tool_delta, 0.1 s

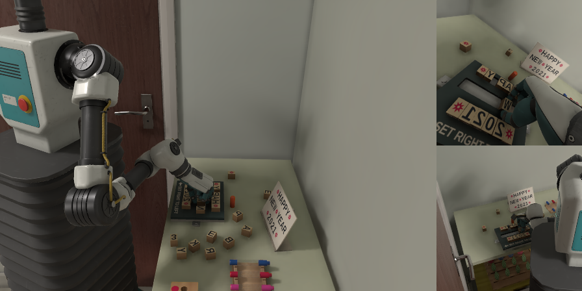R -39 731 1009, 0 100 9, 100 0 -1, 12, tips 15 27 124, 15 65 125, 6 45 63, -10 42 56, -22 42 51. Base. Camera 1583, 1 46 89, 100 -2 0

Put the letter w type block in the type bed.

R500500500500500500501t500498500i500502500m500500500r500500500l501499500 B500500500
